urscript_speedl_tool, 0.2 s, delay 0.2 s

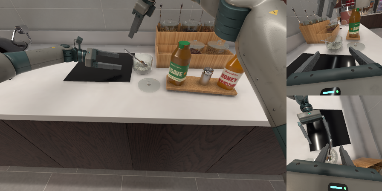R -52 210 698, -40 86 33, 37 -18 91, 46. L -144 350 656, 93 28 22, 23 0 -97, 128. Camera 433, 0 69 73, 100 0 0

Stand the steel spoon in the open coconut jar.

halt
